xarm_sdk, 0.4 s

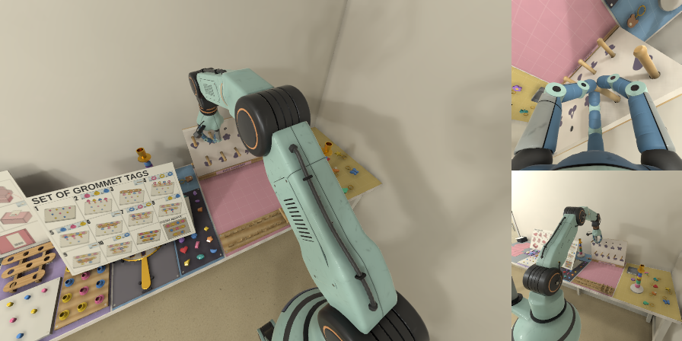R 686 67 1074, 22 0 -98, 94 27 21, 7, tips 0 -9 143, 12 2 145, -12 3 145. Base. Head -25 47. Camera 41 176 1562, 62 -29 -73, -42 -91 0
arm.set_servo_cartesian([686.0, 67.3, 1074.5, 168.1, 3.5, 105.1])
arm.set_gripper_position(41)
arm.move_thumb(0.0, -9.3, 143.5)
arm.move_index(12.3, 2.1, 144.7)
arm.move_middle(-12.1, 2.5, 144.9)
base.move(0.0, 0.0, 0.0)
head.move(-25.0, 47.0)

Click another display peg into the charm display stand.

arm.set_servo_cartesian([697.8, 67.2, 1076.3, 167.7, 3.6, 105.1])
arm.set_gripper_position(0)
arm.move_thumb(0.0, -0.8, 138.9)
arm.move_index(-4.6, 0.1, 136.2)
arm.move_middle(4.0, -0.7, 136.1)
base.move(-0.3, 0.0, 0.0)
